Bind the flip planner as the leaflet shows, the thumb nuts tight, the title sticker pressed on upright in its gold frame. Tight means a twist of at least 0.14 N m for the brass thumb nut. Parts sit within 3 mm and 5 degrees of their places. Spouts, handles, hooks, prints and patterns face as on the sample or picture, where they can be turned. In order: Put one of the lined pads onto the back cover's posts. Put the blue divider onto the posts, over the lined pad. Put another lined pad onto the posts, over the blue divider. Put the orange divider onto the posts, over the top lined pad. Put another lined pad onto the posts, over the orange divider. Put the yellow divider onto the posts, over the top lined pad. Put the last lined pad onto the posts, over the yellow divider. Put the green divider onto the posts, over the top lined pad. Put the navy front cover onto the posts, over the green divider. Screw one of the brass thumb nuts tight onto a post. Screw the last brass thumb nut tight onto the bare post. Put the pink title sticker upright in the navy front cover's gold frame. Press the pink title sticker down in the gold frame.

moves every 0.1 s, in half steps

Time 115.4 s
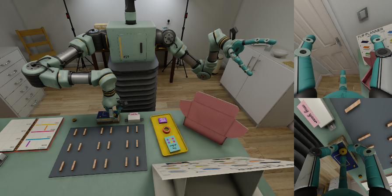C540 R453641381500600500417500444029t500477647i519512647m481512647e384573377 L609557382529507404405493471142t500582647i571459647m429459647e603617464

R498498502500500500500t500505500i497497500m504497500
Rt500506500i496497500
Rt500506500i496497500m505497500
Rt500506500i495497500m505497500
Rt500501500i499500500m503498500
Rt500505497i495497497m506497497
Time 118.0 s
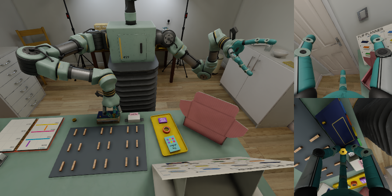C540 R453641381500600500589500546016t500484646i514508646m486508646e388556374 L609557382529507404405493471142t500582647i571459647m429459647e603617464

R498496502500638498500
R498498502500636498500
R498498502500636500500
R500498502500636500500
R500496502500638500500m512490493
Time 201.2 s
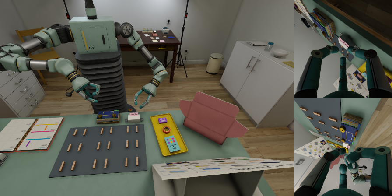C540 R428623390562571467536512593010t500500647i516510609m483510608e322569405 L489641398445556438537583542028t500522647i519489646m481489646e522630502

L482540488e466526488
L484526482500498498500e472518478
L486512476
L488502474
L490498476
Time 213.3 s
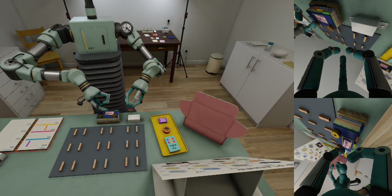C540 R441637388563571467535513593010t500499648i516510609m484510609e335581403 L478626385453560436564574522018t500517646i514491646m485491647e522624483

hold
Rt500501499
hold
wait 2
R498498502
L496498502
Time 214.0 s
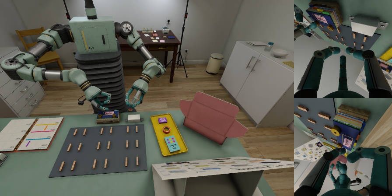C540 R442636388562571467535513593009t500500646i516510609m484510609e336581403 L478626385453560436564574522018t500517646i515491646m485491647e522624483

hold
hold
hold
R490506502500508500500
R484516504500516500500
R484522506500516500500
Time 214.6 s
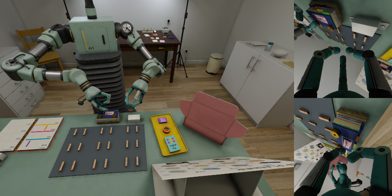C540 R440638388561571464539512591009t500500646i516510609m484510609e336582403 L478626385453560436564574522018t500517646i515491646m485491647e522624483

R488520504500512500500
R494514502
R496510502500504500500
R498508502
R498506502500500500500
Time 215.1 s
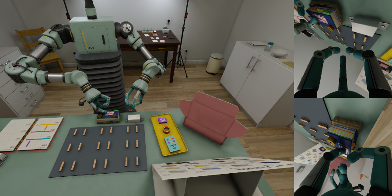C540 R439641388559571461545512589010t500500646i516510609m484510609e336587404 L478626385453560436564574522018t500517646i515491646m485491647e522624483

R498504502500498500500
R496504502500496500500
R494504500500494500500
hold
R494504500502494502500t500499501
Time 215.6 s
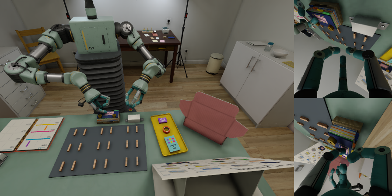C540 R439642387560570462542513590010t500501646i516510609m484510609e334586404 L478626385453560436564574522018t500517646i515491646m485491647e522624483

R492504500502494502500
hold
R490504500500496500500
R492504500500496500500
R492504498500494502500
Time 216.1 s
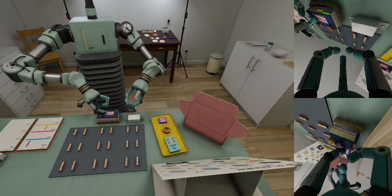C540 R438641387562570465539512591010t500501646i516510609m484510609e333585405 L478626385453560436564574522018t500517646i515491646m485491647e522624483

R492504498500494502500t500498502
Rt500497502
R494504500
R494504500502498500500
hold
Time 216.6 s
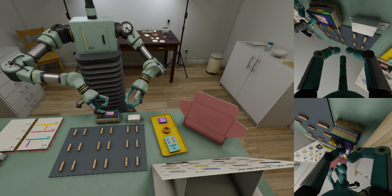C540 R437641387563570466536512593010t500501647i516510609m484510609e332584404 L478626385453560436564574522018t500517646i515491646m485491647e522624483

R496504502t500497502
R496504502500500502500
Rt500497501
Rt500497501
R498504502
R498494502
R500486502
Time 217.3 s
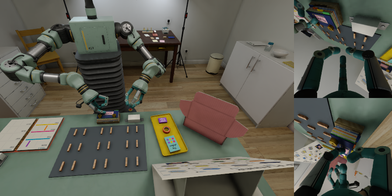C540 R437641387563571467535512593011t500498647i516510609m484510609e332583404 L477626385453560436564574522018t500517646i515491646m485491647e522624483

R518482504
R538484508t500501499
R556490512t500502499
R562494512t500502499
R560498510
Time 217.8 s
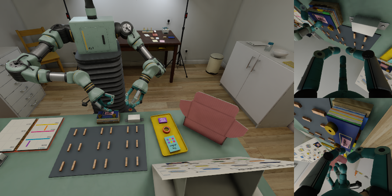C540 R447639388563571467535512593010t500500647i516510609m484510609e341583402 L478626385453560436564574522018t500517646i515491646m485491647e522624483

R552502510
R530508506
R512512504
R498512502
R496510502
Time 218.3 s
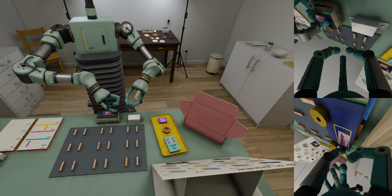C540 R453641389563571467535512593010t500500647i516510609m484510609e348585402 L478626385453560436564574522018t500517646i515491646m485491647e522624483

R494504502
R492502502
R490502502
R490502502
R490502504
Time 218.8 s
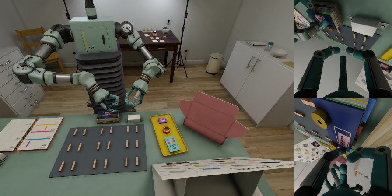C540 R452642389563570467535512593010t500501646i516510609m484510609e347586402 L478626385453560436564574522018t500517646i515491646m485491647e522624483

R490502504
R488502502
R488502502
Rt500499501
hold
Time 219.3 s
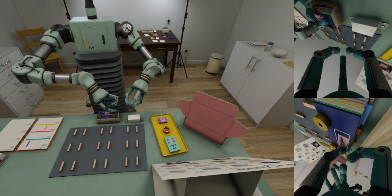C540 R451641389563570467535512593010t500501646i516510609m484510609e345586402 L478626385453560436564574522018t500517646i515491646m485491647e522624483

hold
R494502502
R492502502t500498501
hold
R490504502
R490504502
R490504502
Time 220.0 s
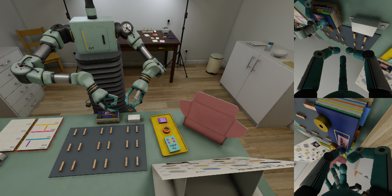C540 R450641389563570467535512593010t500500647i516510609m484510609e344586402 L478626385453560436564574522018t500517646i515491646m485491647e522624483

hold
hold
R490502502
hold
R488502500
R490504500
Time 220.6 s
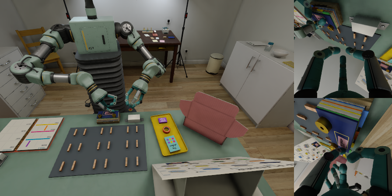C540 R449641389563570467535512593010t500500647i516510609m484510609e344586402 L478626385453560436564574522018t500517646i515491646m485491647e522624483

R490504500
Rt500498501
hold
hold
R492488502500500504500
R494474500502500508500
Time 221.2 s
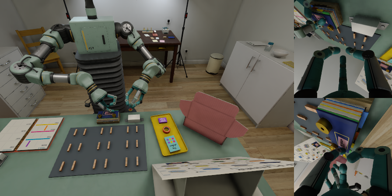C540 R449641389563571467535512593009t500500647i516510609m484510609e343585402 L478626385453560436564574522018t500517646i515491646m485491647e522624483

R496470500504496518500
R498474500508492530500t500501500
R496484502510488538500t500501499
R494488500512488542500
R494494500512488542500
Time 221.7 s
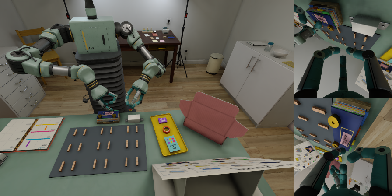C540 R447637389547585475526513595010t500500647i516510609m484510609e352568399 L478626385453560436564574522018t500517646i515491646m485491647e522624483

R492494498514486540500
R492496500514486540500
R492496500516486540500
R494496502516486538500
R494496500518486538500
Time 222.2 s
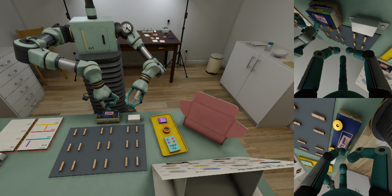C540 R446637389520597489512509599010t500500646i516510609m484510609e367557399 L478626385453560436564574522018t500517646i515491646m485491647e522624483

R494498500516486536500
R494498502516488532500
R494498502510492520500
R496496502
hold
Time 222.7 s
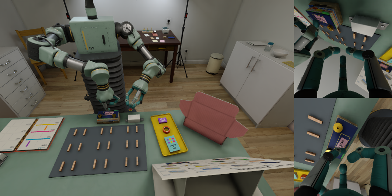C540 R444637389500600500503500600010t500500646i516510609m484510609e378556402 L478626385453560436564574522018t500517646i515491646m485491647e522624483

hold
hold
hold
Rt500488505i503502511m497501511
Rt500462509i518510531m482510531
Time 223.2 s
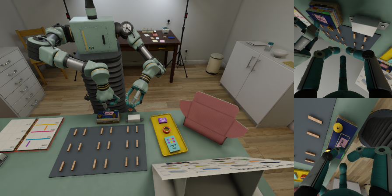C540 R444637389500600500503500600017t500493650i518511616m482511616e378556402 L478626385453560436564574522018t500517646i515491646m485491647e522624483

Rt500436504i540523537m460523537
Rt500440498i548527525m452528525
Rt500455491i534519508m466519508
Ri519511499m481511499
hold
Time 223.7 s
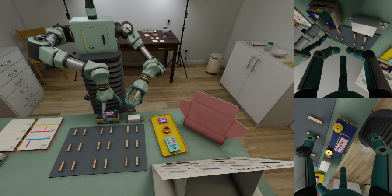C540 R444637389500600500503500600142t500419647i569540647m431540647e378556402 L478626385453560436564574522018t500517646i515491646m485491647e522624483

hold
Rt500505500i497498500m503498500
Rt500515500i490494500m510494500
R496500502
Rt500509499i491495499m508495499
Rt500505499i491495499m509495499
